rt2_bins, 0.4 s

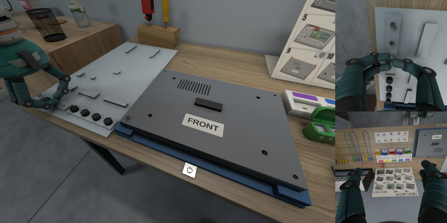R 398 -388 484, 0 0 -100, 0 100 0, 126, tips 0 -75 146, 12 74 147, -12 74 147. L 288 391 8, -4 0 -100, 100 0 -4, 1, tips 0 10 129, 12 -9 131, -12 -6 130. Base. Head 22 49. Camera 179 29 236, 61 24 -75, 37 -93 0

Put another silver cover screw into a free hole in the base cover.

0 128 128 128 128 128 128 0 128 128 128 128 128 128 128 128 128 129 128 129 128 128 128 254 128 128 128 128 128 128 128 128 128 128 128 128 128 128
